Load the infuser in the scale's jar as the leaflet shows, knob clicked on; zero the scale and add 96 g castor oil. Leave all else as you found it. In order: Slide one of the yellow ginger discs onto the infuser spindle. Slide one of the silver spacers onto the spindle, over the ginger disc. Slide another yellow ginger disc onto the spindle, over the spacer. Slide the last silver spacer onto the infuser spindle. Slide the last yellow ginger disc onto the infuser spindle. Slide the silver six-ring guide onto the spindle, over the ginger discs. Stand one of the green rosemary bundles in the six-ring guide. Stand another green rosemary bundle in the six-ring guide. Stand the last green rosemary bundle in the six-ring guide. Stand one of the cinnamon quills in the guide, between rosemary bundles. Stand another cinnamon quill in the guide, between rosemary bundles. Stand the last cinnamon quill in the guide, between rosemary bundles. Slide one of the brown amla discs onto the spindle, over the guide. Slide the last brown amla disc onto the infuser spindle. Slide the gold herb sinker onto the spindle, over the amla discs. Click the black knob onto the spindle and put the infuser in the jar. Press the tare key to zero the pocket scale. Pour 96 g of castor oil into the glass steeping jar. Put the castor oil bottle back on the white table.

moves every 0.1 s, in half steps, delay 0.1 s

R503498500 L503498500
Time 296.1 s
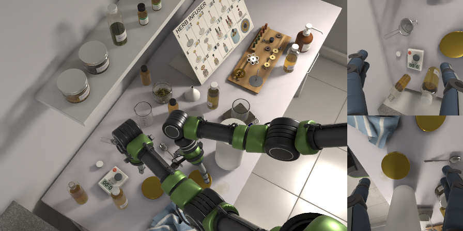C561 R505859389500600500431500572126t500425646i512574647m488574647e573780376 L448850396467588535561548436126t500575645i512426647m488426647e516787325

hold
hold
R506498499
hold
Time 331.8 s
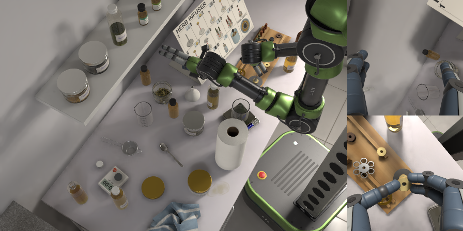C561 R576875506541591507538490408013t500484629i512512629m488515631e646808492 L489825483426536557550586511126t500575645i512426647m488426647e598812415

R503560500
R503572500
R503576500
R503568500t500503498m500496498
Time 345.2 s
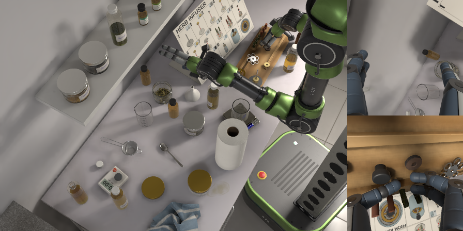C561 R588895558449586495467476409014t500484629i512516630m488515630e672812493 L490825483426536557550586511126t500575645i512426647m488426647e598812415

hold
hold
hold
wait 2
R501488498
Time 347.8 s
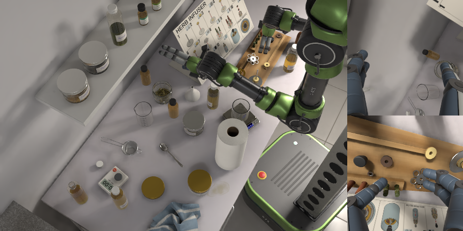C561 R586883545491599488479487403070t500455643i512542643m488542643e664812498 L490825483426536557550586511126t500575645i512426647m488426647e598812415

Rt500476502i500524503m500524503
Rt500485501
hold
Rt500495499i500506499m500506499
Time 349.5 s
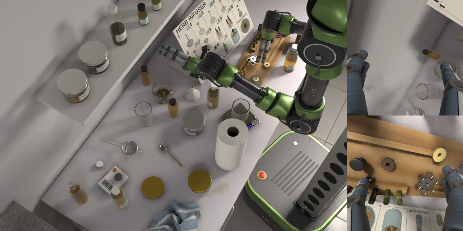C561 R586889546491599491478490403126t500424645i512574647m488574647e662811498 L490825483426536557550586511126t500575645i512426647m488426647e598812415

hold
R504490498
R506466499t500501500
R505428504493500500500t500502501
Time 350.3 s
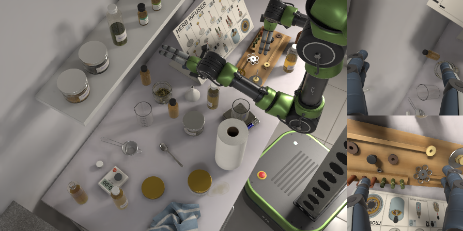C561 R588876548493599491474489404126t500425646i512574647m488574647e664812497 L490825483426536557550586511126t500575645i512426647m488426647e598812415

R544520562507542483500
R546530563507542483500
R545532564510542483500
R548534564510542483500
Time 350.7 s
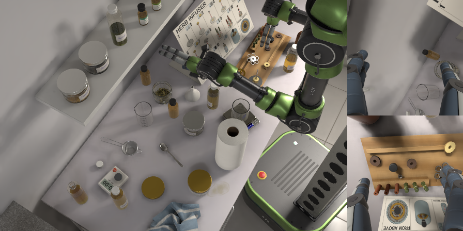C561 R595879558500600495451495413126t500424646i512574646m488574647e660811501 L489825483426536557550586511126t500575645i512426647m488426647e598812415

R546532563510544483500
R546536560510542483500
R541536556509538484500
R528532540508526489500
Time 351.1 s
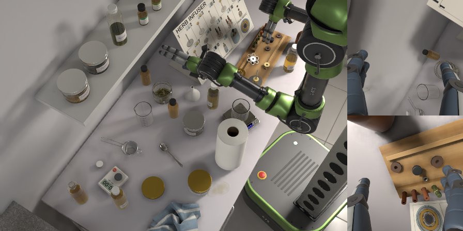C561 R602885569509600499432505427126t500424646i512574646m488574647e654809506 L490825483426536557550586511126t500575645i512426647m488426647e598812415

R516522522505514494500
R508516506
R503512500
R501514498
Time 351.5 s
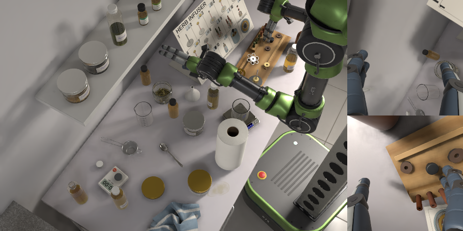C561 R605889573513599500426510434126t500424646i512574646m488574647e650808511 L490825483426536557550586511126t500575645i512426647m488426647e598812415

R500512500
R501510498
hold
hold
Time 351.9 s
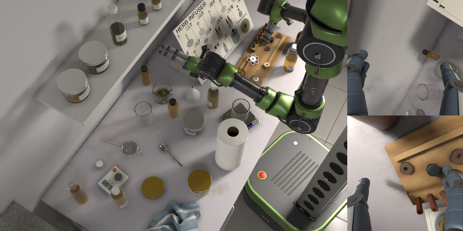C561 R605891573513599500426510433126t500424646i512574646m488575646e649808511 L490825483426536557550586511126t500575645i512426647m488426647e598812415

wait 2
Rm500498501
R501502498
R502502497
R505502494
R504502491m500497501
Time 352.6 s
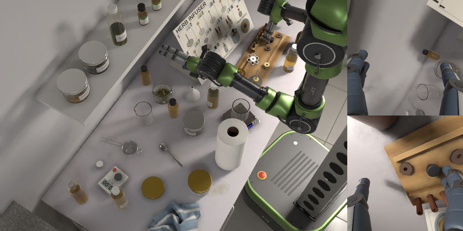C561 R605891573512599500426509433126t500424646i512574646m488575646e649808511 L490825483426536557550586511126t500575645i512426647m488426647e598812415

R505502489
R507502487
R507502487
Rm500498501
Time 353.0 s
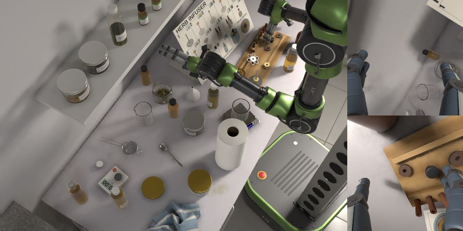C561 R605891572512599500426509434126t500424646i512574646m488574646e650808510 L490825483426536557550586511126t500575645i512426647m488426647e598812415

R504500495
R502494497
R502486497
R501474498m500498501
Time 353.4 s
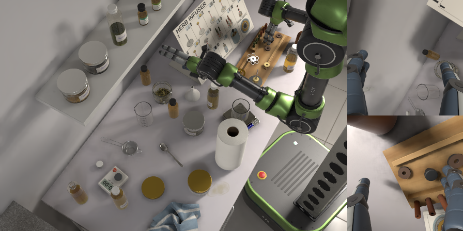C561 R606891571512599500426509434126t500424646i512574646m488574647e651808510 L490825483426536557550586511126t500575645i512426647m488426647e598812415

R501466498
R503472500m500501500
Rm500502499
R503494500
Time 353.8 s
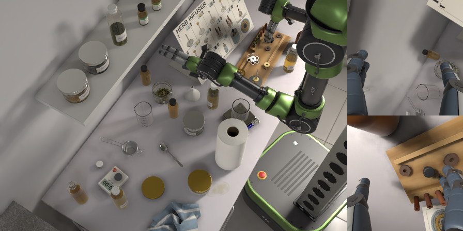C561 R606887571513599501426510433126t500424646i512574646m488573647e652809509 L490825483426536557550586511126t500575645i512426647m488426647e598812415

hold
hold
R498496496499498502500t500509500i500491500m500492500
R495496494499494502500t500513500i500488500m500488500
R493494493496492502500i500489500m500489500
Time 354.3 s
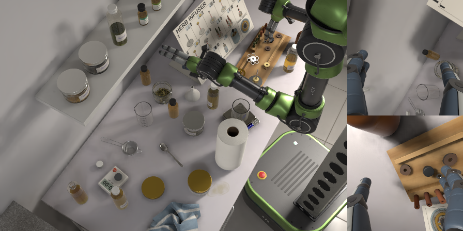C561 R605886571513599500426510433122t500430646i512568647m488569647e652809508 L490825483426536557550586511126t500575645i512426647m488426647e598812415

R491494491496490502500t500510499i500489500m500489500
R490494493496490502500t500510500i500489500m500489500
R491496491497490500500t500511500i500489500m500489500
R491496491497490500500t500511500i500489500m500489500
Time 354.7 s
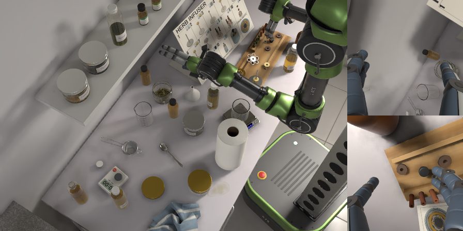C561 R604885569512599499430508429094t500444646i512554647m488554647e652809508 L490825483426536557550586511126t500575645i512426647m488426647e598812415

R491496491496490502500t500511498i500489496m500489496
R491496491496490502500t500511494i500489492m500489493
R491496491496490502500t500512487i500487485m500487485
R491496491497490500500t500512486i500488488m500488488
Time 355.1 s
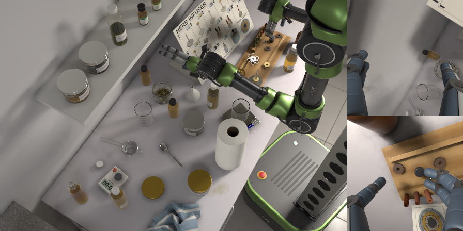C561 R602885568511599498434506425064t500458642i512539641m488539642e653809507 L490825483426536557550586511126t500575645i512426647m488426647e598812415

R490494493497490500500t500511490i500489492m500489492
R490496493496490502500t500511495i500490497m500490497
R490496493496490502500t500510498i500489499m500490499
R491498491496490502500t500513499i500489499m500489499
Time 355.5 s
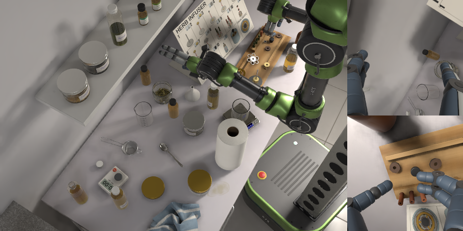C561 R600884567511599496439504421036t500473630i512525631m488525631e652809507 L490825483426536557550586511126t500575645i512426647m488426647e598812415

R493498493496490502500t500502499i500499499m500498499
R493498493496490502500t500502500i500498500m500497500
R491498491496490502500t500501500m500499500
R491498491497490500500t500504499i500497500m500497499
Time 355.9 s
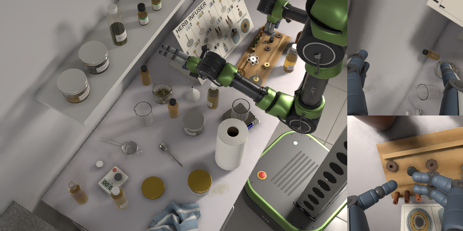C561 R599884566510599495443501418023t500479629i512519630m488519630e653809507 L490825483426536557550586511126t500575645i512426647m488426647e598812415

R491498491497490500500t500502500i500499500m500499500
R491498491497492500500t500502500i500499500m500498500
R491498491496492502500t500502501i500498501
R491498491496490502500t500501500i500499500m500499500
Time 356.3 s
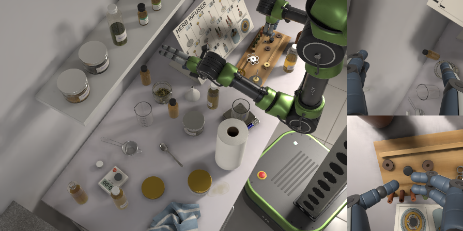C561 R597884564510599493448500415018t500482629i512517630m488517630e653809506 L490825483426536557550586511126t500575645i512426647m488426647e598812415

R493498493496490502500t500501500i500498500m500499500
R491500491496490502500i500499500
R490500493496490502500
R490500493496490502500
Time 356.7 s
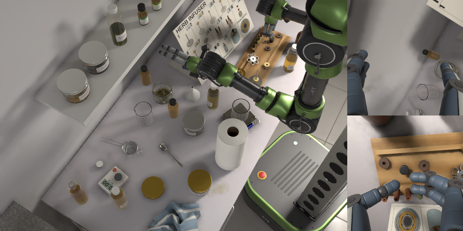C561 R596884563510599492452497412016t500483629i512516631m488516630e653809506 L490825483426536557550586511126t500575645i512426647m488426647e598812415

R492500494497490500500
R493500493497490500500
R491502491499490502500
R491502491498490503500
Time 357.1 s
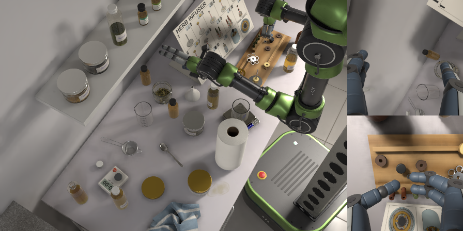C561 R594884562510599490457496410015t500483629i512516631m488516630e652809506 L490825483426536557550586511126t500575645i512426647m488426647e598812415

R491502491496490502500
R491500491496490502500
R491502491496492502500
R495508494497494500500
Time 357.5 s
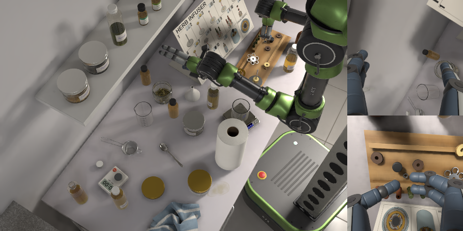C561 R592884561509599489463493407015t500483629i512516631m488516630e652809506 L490825483426536557550586511126t500575645i512426647m488426647e598812415

R498518496
R501524498
R503526500
R503524500
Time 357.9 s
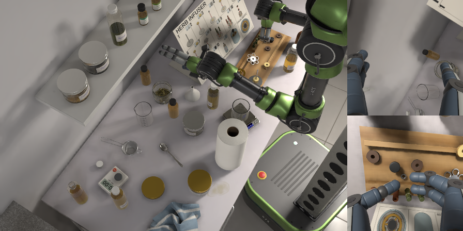C561 R591887560510599488465492407015t500483629i512516631m488516630e651809506 L490825483426536557550586511126t500575645i512426647m488426647e598812415

R503522500
R503516500
hold
hold
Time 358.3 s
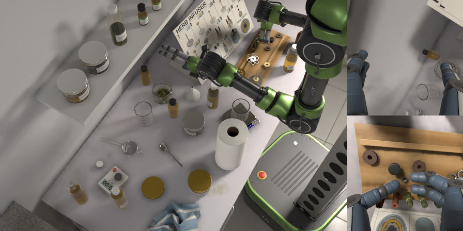C561 R592891560510599488465492407015t500483629i512516631m488516630e650809507 L490825483426536557550586511126t500575645i512426647m488426647e598812415

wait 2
R501506498
R501512498
R501518498
R500520500
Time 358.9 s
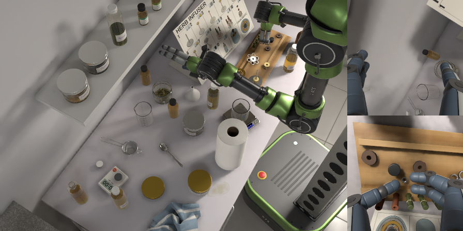C561 R592892560510599488464492407015t500483629i512516631m488516630e650809507 L490825483426536557550586511126t500575645i512426647m488426647e598812415

R500522500
R500522500
R503516500
hold
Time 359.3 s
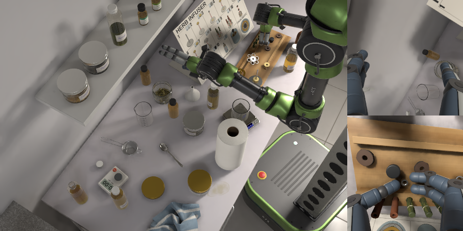C561 R591896560510599488464492407015t500483629i512516631m488516630e648808508 L490825483426536557550586511126t500575645i512426647m488426647e598812415

hold
hold
Rt500504500i500496500m500496500
Ri500495500
Rt500505500i500495500m500495500
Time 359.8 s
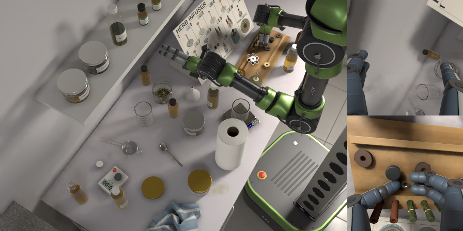C561 R592897560510599488465493407014t500484629i512515631m488515630e648808508 L490825483426536557550586511126t500575645i512426647m488426647e598812415

Rt500505500i500495500m500495500
Rt500505500i500495500m500495500
Rt500499500i500495500m500500501
Rt500500499i500500499m500499499
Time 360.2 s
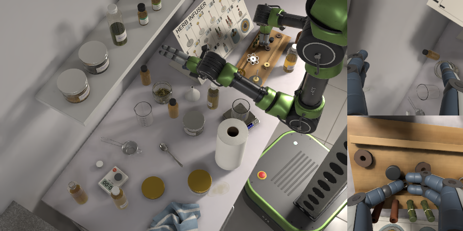C561 R592897560510599488465493407003t500490629i512509631m488511631e648808508 L490825483426536557550586511126t500575645i512426647m488426647e598812415

Rt500502499i500500499m500497498
Rt500504498i500499498
R501494498
R500484493502498501500m500496498
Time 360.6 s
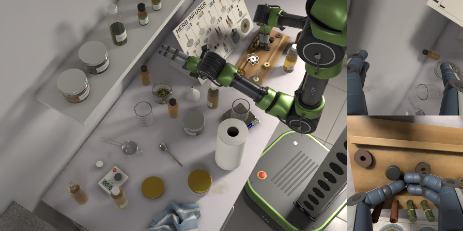C561 R592897560510599488465493407002t500490629i512507630m488511631e648808508 L490825483426536557550586511126t500575645i512426647m488426647e598812415

R492466467502490501500
R483448434500482500500t500502500i500500501m500497498
R476440406500476500500t500501500i500501501
R473440390500472500500
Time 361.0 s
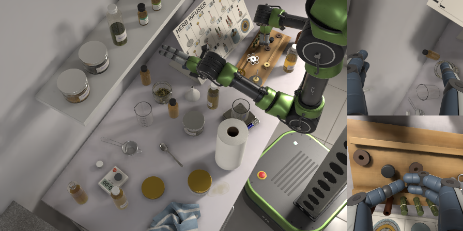C561 R590892556510599489469493405001t500491629i512506629m488511631e651809505 L490825483426536557550586511126t500575645i512426647m488426647e598812415

R472444384500470500500
R469446382499470502500t500502499
R469446382497470500500
R469446382497470500500t500503498i500499500m500497499
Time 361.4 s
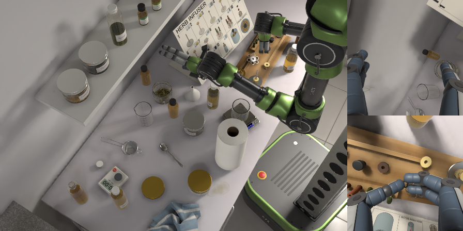C561 R586883538511599492484494401001t500490629i512507630m488511631e657811499 L490825483426536557550586511126t500575645i512426647m488426647e598812415

R469446382498468499500i500499499m500496498
R470448385498468499500
R474462393498472499500t500504498
R478478408497476500500i500499500
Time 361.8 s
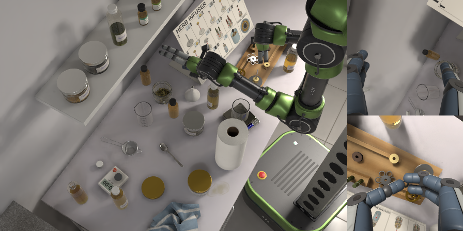C561 R580874519513599494502493400001t500491629i512506629m488511631e659811495 L490825483426536557550586511126t500575645i512426647m488426647e598812415

R486492438
hold
R498498489500498500500t500502499i500501501m500496499
Rt500501500m500497499
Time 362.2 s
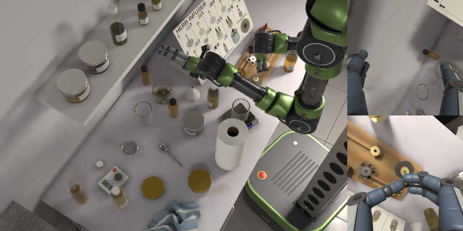C561 R577872507514599495512493401000t500491629i512505629m488511631e658811494 L489825483426536557550586511126t500575645i512426647m488426647e598812415

hold
Rt500501499
R503502500t500502498m500497498
R501508498
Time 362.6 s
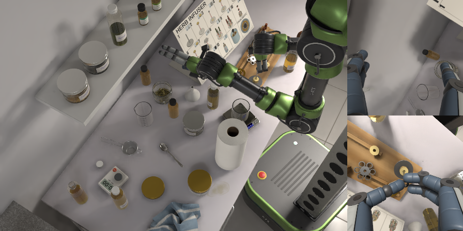C561 R577872507514599495513493401001t500491629i512506630m488511631e658811494 L489825483426536557550586511126t500575645i512426647m488426647e598812415

R500514497
R498520499
R498526499
R500534500
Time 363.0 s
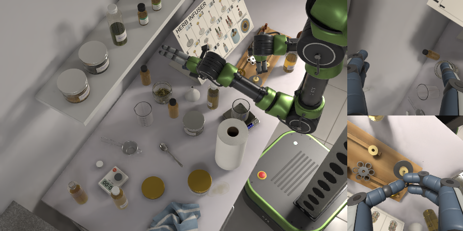C561 R577874506514599495512493401001t500491629i512506630m488511631e657811494 L490825483426536557550586511126t500575645i512426647m488426647e598812415

R503548500
R503562500
R503570500
R503570500
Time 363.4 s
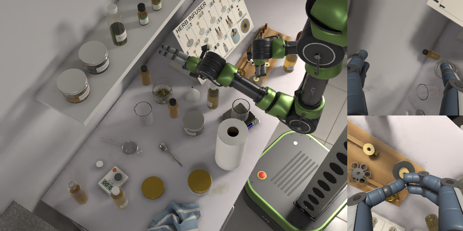C561 R577881506514599495512493401001t500491629i512506630m488511631e656811494 L489825483426536557550586511126t500575645i512426647m488426647e598812415

R503554500
R503532500499500502500
Rm500496498
hold
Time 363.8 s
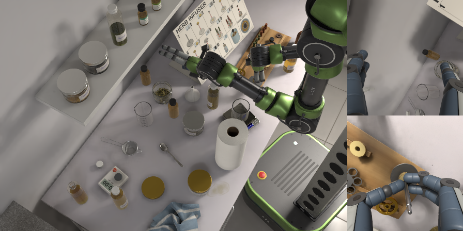C561 R577891506514599495512493401001t500491628i512506630m488511631e654810494 L489825483426536557550586511126t500575645i512426647m488426647e598812415

hold
hold
Rt500501500m500498499
Rt500500501m500499500
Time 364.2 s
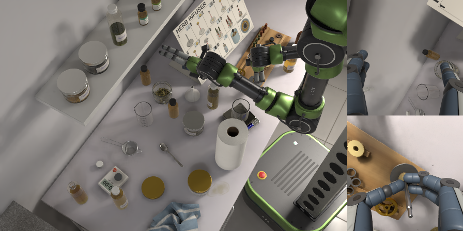C561 R577891506513599494513492401001t500491628i512506630m488511631e654810494 L490825483426536557550586511126t500575645i512426647m488426647e598812415

Rt500498500i500502500m500502500
Rt500497500i500503500m500503500
Rt500496500i500505500m500505500
Rt500490500i500512500m500509499
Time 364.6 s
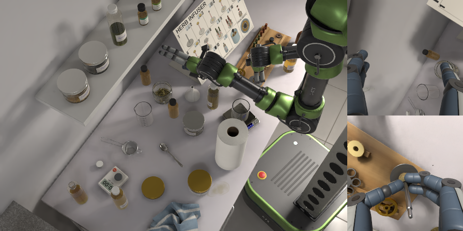C561 R577891506513599494512492401005t500488629i512508630m488513631e654810494 L489825483426536557550586511126t500575645i512426647m488426647e598812415

Rt500490500i500512500
Ri500509501
Ri500505501
hold
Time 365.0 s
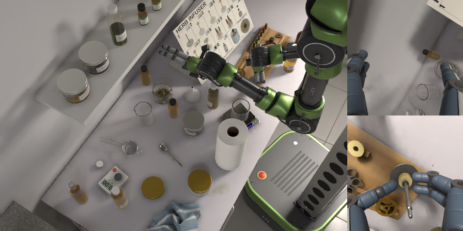C561 R577891506514599494513493401025t500479629i512520630m488521630e654810494 L489825483426536557550586511126t500575645i512426647m488426647e598812415

R501474498
R502434501
R503398502500504500500
R509380509502510501500
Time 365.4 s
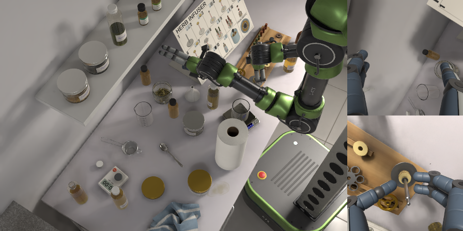C561 R576885506513599494512493401026t500478629i512521631m488521630e655811494 L489825483426536557550586511126t500575645i512426647m488426647e598812415

R516400516503522502500
R520440527505532504500
R524482532505540504500
R526510536505546504500
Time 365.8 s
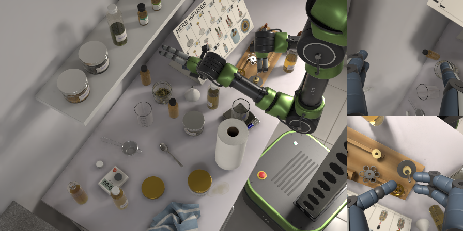C561 R578871509511599494500494400026t500478629i512521631m488521630e659811494 L490825483426536557550586511126t500575645i512426647m488426647e598812415

R526520536505548504500
R526524536506548505500
R526524536506546505500
R526524536506546505500
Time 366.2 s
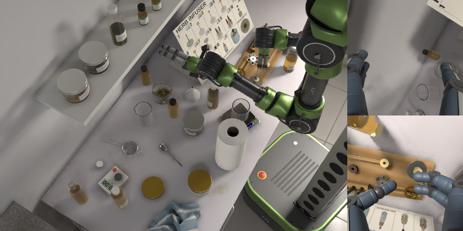C561 R583874516506600495471497404026t500478629i512521631m488521630e660811495 L489825483426536557550586511126t500575645i512426647m488426647e598812415

R526522536506546505500
R524522535506546505500
R526524536506546505500
R526528536506546505500
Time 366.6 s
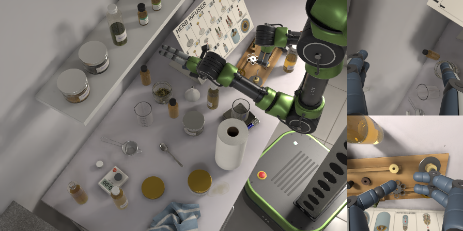C561 R586878521503600497450499414026t500478629i512521631m488521630e660811495 L490825483426536557550586511126t500575645i512426647m488426647e598812415

R521540532506542505500
R517562524505532504500
R509564514
R508546506502508501500
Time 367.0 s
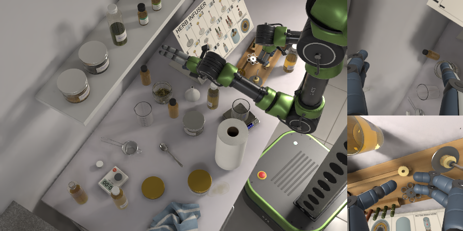C561 R589885526500600500432500427026t500478629i512521631m488521630e660811496 L490825483426536557550586511126t500575645i512426647m488426647e598812415

R504520501
hold
hold
R501512498
R501526498
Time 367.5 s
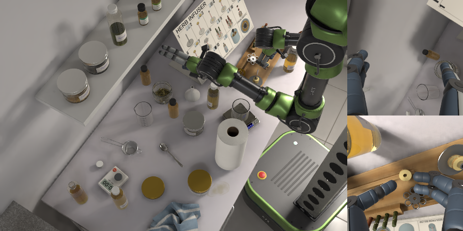C561 R589890527500600500430500428026t500478629i512521631m488521630e659811497 L490825483426536557550586511126t500575645i512426647m488426647e598812415

R501536498
R500534500
R500524500
hold
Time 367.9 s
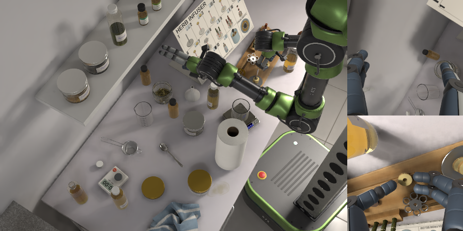C561 R589894527500600500430500428026t500478629i512521631m488521630e657811497 L490825483426536557550586511126t500575645i512426647m488426647e598812415

hold
Rt500499501
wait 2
Rt500504500i500495500m500495500
hold
